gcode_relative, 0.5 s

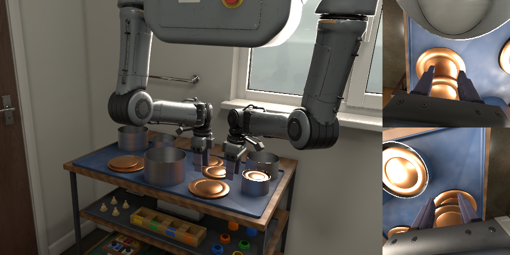R 302 56 87, -1 5 -100, -100 -2 1, 50. L 300 180 88, -1 -5 -100, 100 3 -1, 50. Base. Camera -691 -294 576, 84 45 -29, 48 -88 3

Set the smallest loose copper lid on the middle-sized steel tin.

T1 G91 G1 X55.7 Y-96.3 Z17.2 A0.0 B0.0 C0.0 S49.6
T2 G91 G1 X55.9 Y-96.5 Z17.0 A0.0 B0.0 C0.0 S49.6
